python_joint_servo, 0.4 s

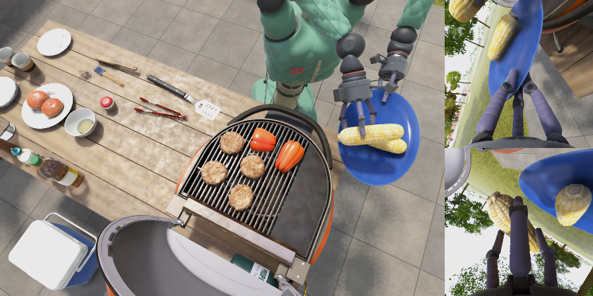R joints -27 -15 87 40 -67 28 167, 667 15 421, 86 12 -50, -51 26 -82, 72. L joints 15 -21 51 119 135 43 -26, 507 168 315, 88 -38 -28, -47 -75 -47, 12. Torso joints 182. Camera 1007 -348 1175, -38 -6 -92, 3 100 -7
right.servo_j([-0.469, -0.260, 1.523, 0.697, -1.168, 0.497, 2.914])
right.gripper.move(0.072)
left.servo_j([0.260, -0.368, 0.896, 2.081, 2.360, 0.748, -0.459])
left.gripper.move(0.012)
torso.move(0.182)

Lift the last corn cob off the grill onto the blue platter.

right.servo_j([-0.716, 0.021, 1.311, 0.642, -0.954, 0.992, 2.947])
right.gripper.move(0.052)
left.servo_j([0.278, -0.364, 0.921, 2.076, 2.356, 0.822, -0.476])
left.gripper.move(0.000)
